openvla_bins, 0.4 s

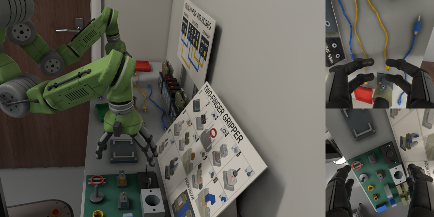R -97 123 798, 2 83 56, 98 10 -18, 126, tips 18 -74 147, 18 74 147, -18 74 147, -18 -74 147. L -200 -181 1389, 11 81 58, -98 18 -6, 22, tips 18 19 130, 18 -19 131, -18 -19 131, -18 19 130. Base. Camera 642, 10 -87 -49

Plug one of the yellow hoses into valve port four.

128 128 128 128 128 128 255 128 128 128 128 128 128 128 128 128 128 128 128 114 151 163 111 74 135 44 128 128 128 128 128 128 128 128 128 128 128 128 128 128 128
